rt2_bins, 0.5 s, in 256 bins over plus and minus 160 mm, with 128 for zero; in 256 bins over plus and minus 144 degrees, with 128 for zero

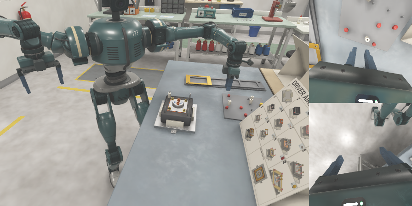R 250 -379 235, 0 0 -100, -18 98 0, 110. L 423 449 105, 1 -1 -100, 82 -58 1, 25. Base. Camera 1041 -315 604, -73 39 -56, 46 89 1

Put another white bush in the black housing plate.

0 128 128 128 128 128 128 0 162 221 114 128 128 151 198 128 128 128
